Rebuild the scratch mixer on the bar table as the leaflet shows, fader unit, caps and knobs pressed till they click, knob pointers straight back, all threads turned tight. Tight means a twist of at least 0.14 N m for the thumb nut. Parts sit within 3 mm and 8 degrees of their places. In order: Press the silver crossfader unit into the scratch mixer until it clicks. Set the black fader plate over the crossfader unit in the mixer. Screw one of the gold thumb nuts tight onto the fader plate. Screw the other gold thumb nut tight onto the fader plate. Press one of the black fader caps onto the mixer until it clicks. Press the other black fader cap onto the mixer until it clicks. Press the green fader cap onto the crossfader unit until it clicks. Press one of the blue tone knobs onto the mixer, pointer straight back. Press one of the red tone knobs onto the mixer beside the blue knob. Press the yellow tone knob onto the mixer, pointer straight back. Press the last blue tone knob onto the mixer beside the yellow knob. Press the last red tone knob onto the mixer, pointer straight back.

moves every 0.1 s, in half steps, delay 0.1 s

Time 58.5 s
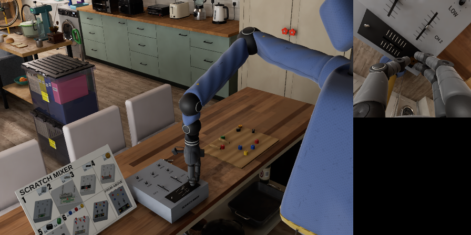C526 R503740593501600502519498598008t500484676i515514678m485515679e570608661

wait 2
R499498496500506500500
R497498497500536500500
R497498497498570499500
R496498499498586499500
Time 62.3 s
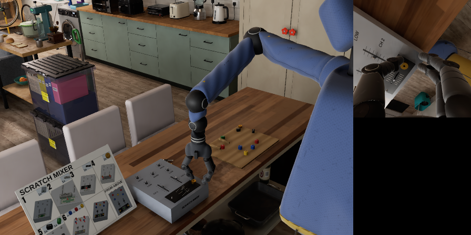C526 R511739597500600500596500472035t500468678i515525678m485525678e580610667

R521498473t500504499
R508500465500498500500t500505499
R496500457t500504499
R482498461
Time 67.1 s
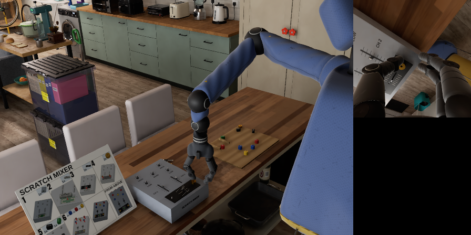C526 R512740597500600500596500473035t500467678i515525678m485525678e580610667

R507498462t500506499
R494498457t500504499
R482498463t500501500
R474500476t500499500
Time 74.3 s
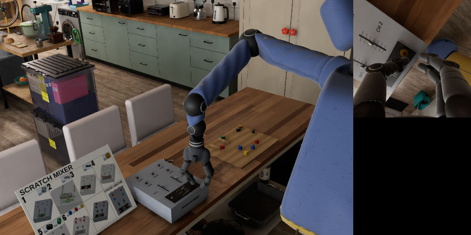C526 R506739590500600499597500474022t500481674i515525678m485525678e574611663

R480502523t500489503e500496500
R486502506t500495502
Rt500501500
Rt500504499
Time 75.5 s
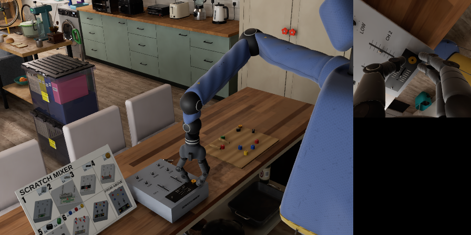C526 R503740594500600500596500473031t500472677i515525678m485525678e573610663

R542498514
R544496513
R539496503t500503499
R530498490
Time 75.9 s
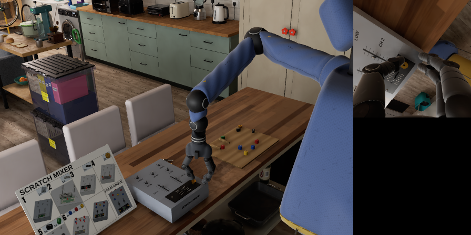C526 R511739597499600500596501473033t500470677i515525678m485525678e579610666

R523498478t500504499
R514498469t500501500
R505498464
R493500467e477500487
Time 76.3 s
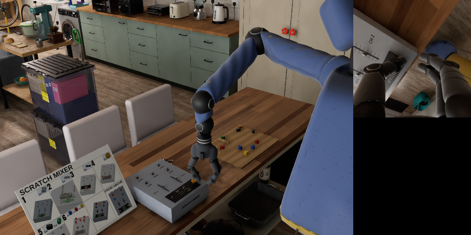C526 R515739592500600500596500473029t500474676i515525678m485525678e579611666

R483500472
R475498480t500499500
R469498491
R469498505t500496501
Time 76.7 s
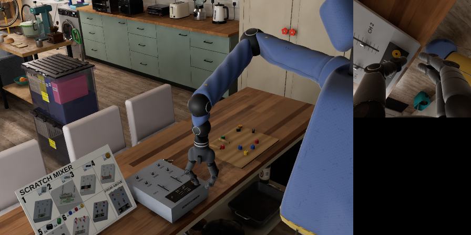C526 R511740588500600500596500473027t500476676i515525678m485525678e574611664

R474500517t500496501
R483500528t500493502
R489500536t500488504
R485502537t500485505
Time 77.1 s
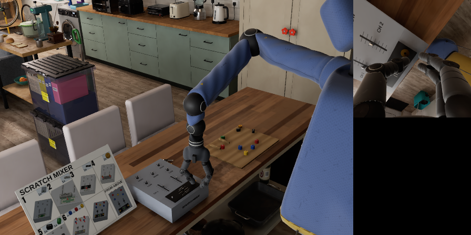C526 R506739590500600499597500474022t500481674i515525678m485525678e573611663

R480504523t500488504
R486502506t500495501
Rt500503499
Rt500505498
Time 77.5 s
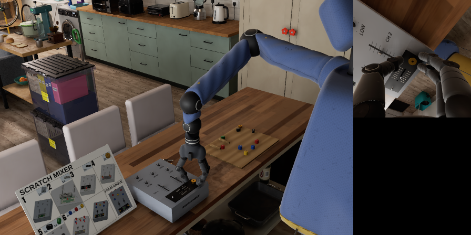C526 R503740595500600500596500473035t500468678i515525678m485525678e574611663

Rt500505499
hold
hold
R521498508
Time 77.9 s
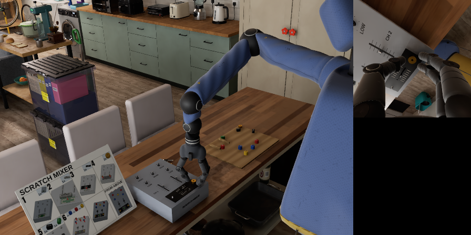C526 R503740595500600500596500473030t500472677i515525678m485525678e574611663

R540496514
R545496511e537496522
R539498501e525496514
R531498488t500503499
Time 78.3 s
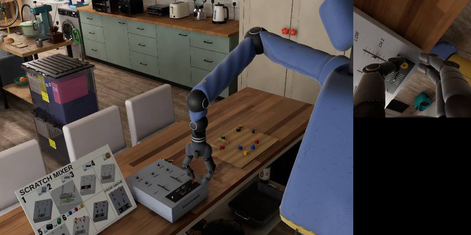C526 R511739598500600500596500473032t500471677i515525678m485525678e579610667

R523498478t500503499
R513498470t500502499
R504498466
R492500464
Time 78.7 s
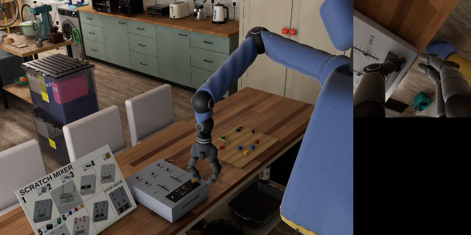C526 R515739594500600500596501473029t500474676i515525678m485525678e581610667

R482498470t500499500
R475498480
R471498491t500498501
R471500506
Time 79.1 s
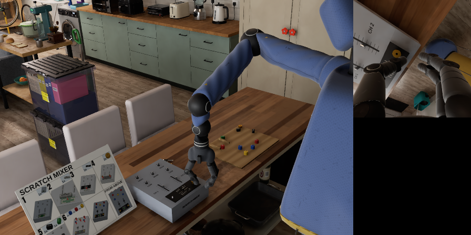C526 R511740589500600500596500473027t500475675i515525678m485525678e575611664

R474500517t500496502
R481498528
R487500538t500487504
R483502537t500484505e509496505
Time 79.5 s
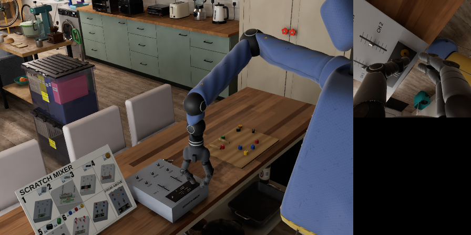C526 R506739591500600499597500474023t500480675i515525678m485525678e574611664

R481502528t500486504
R487502509t500494502
Rt500502499
Rt500505498
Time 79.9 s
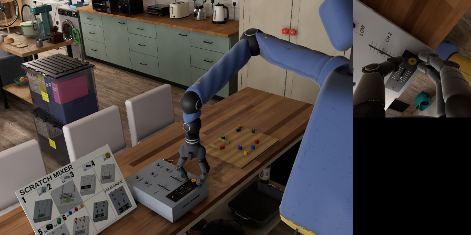C526 R503740596500600500596500473036t500467679i515525678m485525678e574610664

Rt500505498
R499498496t500503499
hold
hold
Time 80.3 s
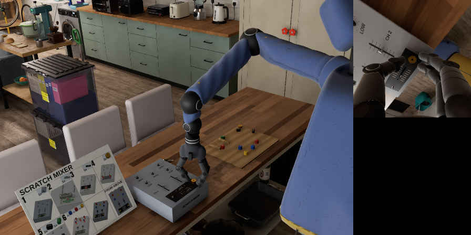C526 R503740595500600500596500473031t500472677i515525678m485525678e574610663

R499498498
R499498496
hold
hold
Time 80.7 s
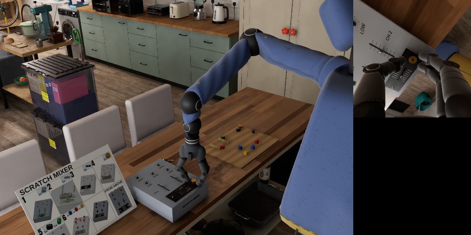C526 R503740595500600500596500473030t500472676i515525678m485525678e574610663

hold
R500498500t500505500i500494500m500496500
R499498502
Rt500505500m500496500
R500500500t500505500i500494500m500496500
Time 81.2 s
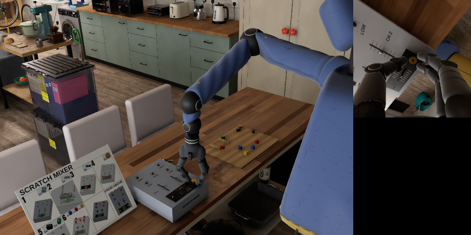C526 R503740596500600500596500473022t500477676i515521678m485522678e574610663

Rt500505500i500494500m500496500
Rt500505500i500494500m500496500
Rt500505500i500494499m500496500
Rt500499500i500499499m500496500
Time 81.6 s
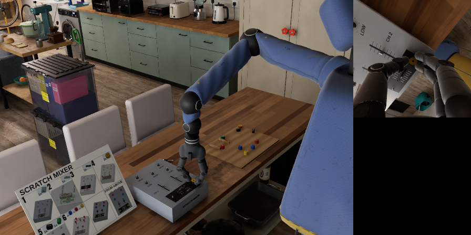C526 R503740596500600500596500473012t500482677i515515679m485518678e574611663

Rt500506498i500495498m500496499
Rt500518492i500486494m500487495
Rt500529485i500478490m500479490
R499498496500502500500t500523488i500484493m500483492
R501500496500516500500t500525487i500486494m500480491
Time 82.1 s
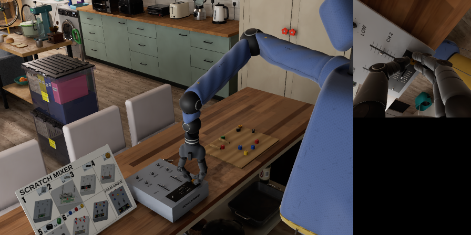C526 R503740596500600500596500473005t500485675i515508676m485516677e574611663

R501500496500530500500t500526486i500484493m500477489
R501502496500542500500t500519490i500484492m500480491
R501504496500552500500t500517491i500484492m500481492
R501504496498556499500t500518491e505520504
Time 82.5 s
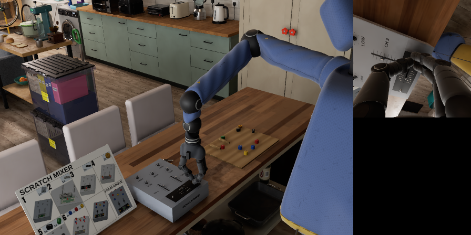C526 R503740597499600501586501450000t500494671i515505675m485514676e575612664

R501504496498556499500t500518490i500485492m500480491
R501506496498556499500
R501506496501556498500t500519489i500485491m500479490e498498499
R501506496501558498500e492478493
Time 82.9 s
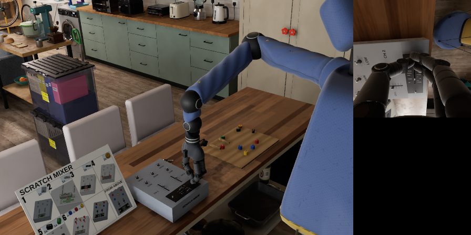C526 R503740597499600500559500419000t500494671i515504675m485514676e576615665

R501506496498554499500
R501506496498542499500
R501498498500496500500
hold
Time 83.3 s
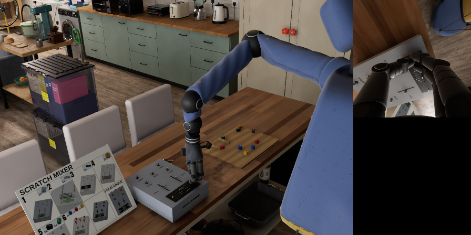C526 R504740597500600500531500405000t500494671i515504675m485514676e576613665

hold
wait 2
Rt500519489i500484491m500478490
Rt500513493i500489494m500483493
Rt500499500i500503499m500495497
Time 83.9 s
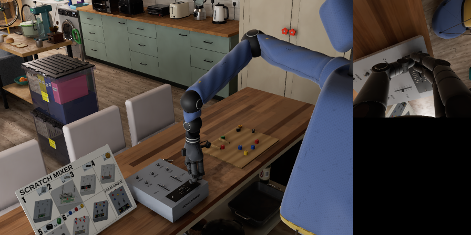C526 R503740597499600500538500407000t500495671i515504675m485514677e576612665

Rt500485505i500515503m500506501
Rt500482505i500517503m500508501
Rt500480506i500515504m500509502
Rt500490503i500512503
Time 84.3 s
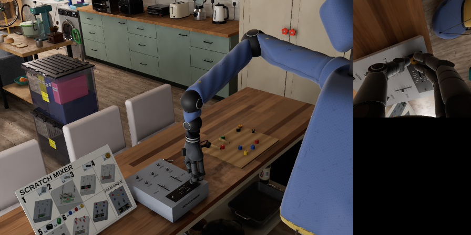C526 R504739597500600500538500408014t500481675i515516677m485519677e576612665

Rt500498501i500504501m500502501
Ri500501500
Rm500499500
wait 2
R499496498
R499482498
